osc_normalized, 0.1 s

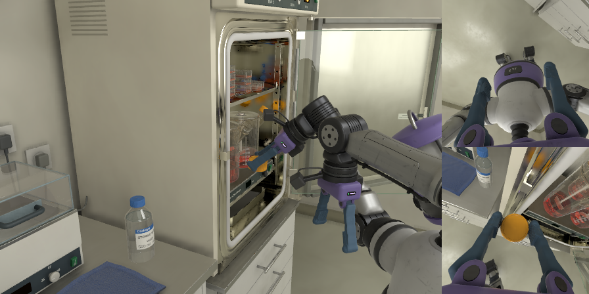R 360 -344 272, 55 -51 -66, -61 -79 10, 50. L 304 -52 208, 0 0 -100, 0 -100 0, 100. Camera 710 555 607, -25 -92 -30, -96 27 -1

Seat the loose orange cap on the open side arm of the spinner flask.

[-0.081, -0.086, 0.084, -0.013, -0.008, 0.013, 0.40, 0.000, 0.000, 0.000, 0.000, 0.000, 0.000, -1.00]
